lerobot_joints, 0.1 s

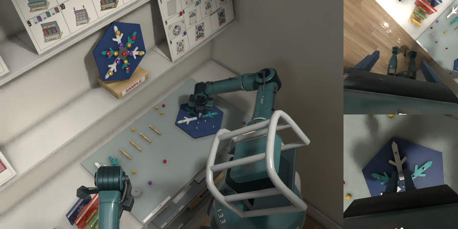R joints 56 94 -86 93 73 -59 96, 308 -621 32, 2 -26 -97, -100 -3 -1, 18. L joints 112 32 -77 99 -67 110 -107, 401 115 388, 0 0 -100, 0 -100 0, 110. Torso joints 366. Base. Camera 139 481 1354, 18 -61 -77, -96 -27 -1
{"right_j1.pos": 55.8, "right_j2.pos": 94.5, "right_j3.pos": -86.4, "right_j4.pos": 93.1, "right_j5.pos": 73.5, "right_j6.pos": -59.3, "right_j7.pos": 95.7, "right_grip.pos": 16, "left_j1.pos": 111.7, "left_j2.pos": 32.0, "left_j3.pos": -77.4, "left_j4.pos": 98.9, "left_j5.pos": -66.8, "left_j6.pos": 109.9, "left_j7.pos": -106.8, "left_grip.pos": 100, "t1.pos": 366.3, "forward.pos": 0.0, "left.pos": 0.0, "turn_left.pos": 0.0}

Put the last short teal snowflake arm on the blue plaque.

{"right_j1.pos": 56.0, "right_j2.pos": 94.8, "right_j3.pos": -86.1, "right_j4.pos": 93.4, "right_j5.pos": 73.6, "right_j6.pos": -59.8, "right_j7.pos": 95.5, "right_grip.pos": 24, "left_j1.pos": 111.7, "left_j2.pos": 32.1, "left_j3.pos": -77.4, "left_j4.pos": 99.0, "left_j5.pos": -66.8, "left_j6.pos": 109.9, "left_j7.pos": -106.8, "left_grip.pos": 100, "t1.pos": 366.4, "forward.pos": 0.0, "left.pos": 0.0, "turn_left.pos": 0.0}
